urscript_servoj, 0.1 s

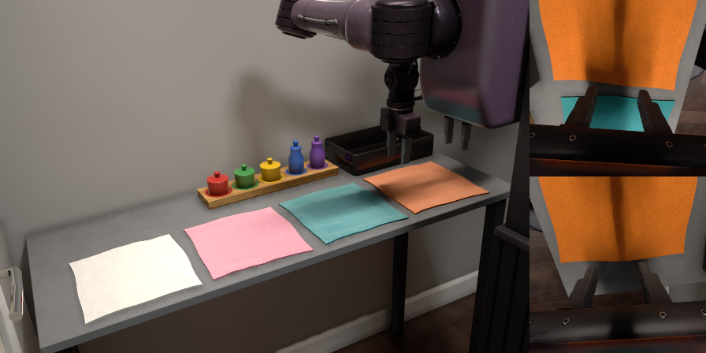R joints 72 59 -93 128 -81 -18 73, 324 -210 112, 0 0 -100, 100 -9 0, 50. L joints 92 8 -111 107 -69 -4 93, 341 -24 113, 0 0 -100, -100 8 0, 50. Torso joints 794. Base. Camera -655 837 646, 83 -39 -41, -45 -89 -7
servoj([1.2634, 1.0305, -1.6189, 2.2341, -1.4204, -0.3163, 1.2699]) # right
rq_move(138) # right
servoj([1.6065, 0.1371, -1.9375, 1.8682, -1.2100, -0.0694, 1.6317]) # left
rq_move(140) # left
set_torso([0.794])
set_base([0.000, 0.000, 0.0000])

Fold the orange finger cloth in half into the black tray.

servoj([1.2635, 1.0317, -1.6192, 2.2356, -1.4209, -0.3167, 1.2704]) # right
servoj([1.6065, 0.1368, -1.9370, 1.8689, -1.2102, -0.0695, 1.6334]) # left
set_base([0.000, 0.000, -0.0002])
